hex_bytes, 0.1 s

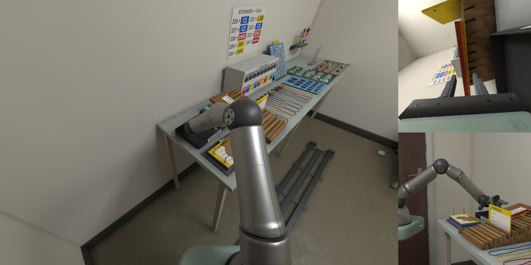R 104 475 739, 61 2 79, -18 98 12, 38. Base. Head 0 42. Camera 588, 0 67 74, 100 0 0

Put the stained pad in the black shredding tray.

7F67EB8027C371980CA6C800800800800800
